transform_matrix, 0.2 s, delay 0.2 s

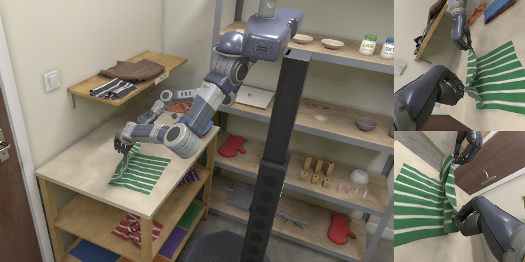R 556 4 935, 26 7 -96, 35 92 16, 0, tips 15 42 122, 21 50 125, 4 53 124, -13 48 122, -28 49 109. L 513 221 980, 26 0 -96, -54 83 -15, 0, tips 14 -41 122, 20 -54 125, 4 -53 124, -13 -49 122, -28 -51 109. Base. Camera -207 1261 1837, 30 -81 -50, -92 -39 7
right matrix: -0.898 0.354 0.259 0.556 0.383 0.921 0.067 0.004 -0.215 0.160 -0.963 0.935; gripper: 0.000; thumb: 0.015 0.042 0.122; index: 0.021 0.050 0.125; middle: 0.004 0.053 0.124; ring: -0.013 0.048 0.122; little: -0.028 0.049 0.109
left matrix: -0.801 -0.538 0.263 0.513 -0.558 0.830 -0.003 0.221 -0.216 -0.149 -0.965 0.980; gripper: 0.000; thumb: 0.014 -0.041 0.122; index: 0.020 -0.054 0.125; middle: 0.004 -0.053 0.124; ring: -0.013 -0.049 0.122; little: -0.028 -0.051 0.109
base: 0.000 0.000 0.000

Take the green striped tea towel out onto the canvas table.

right matrix: -0.915 0.362 0.178 0.522 0.377 0.925 0.055 0.000 -0.145 0.118 -0.982 0.913; thumb: 0.016 0.047 0.120; index: 0.021 0.046 0.123; middle: 0.004 0.051 0.123
left matrix: -0.818 -0.547 0.177 0.471 -0.557 0.830 -0.009 0.217 -0.142 -0.106 -0.984 0.953; thumb: 0.016 -0.047 0.120; index: 0.020 -0.048 0.123
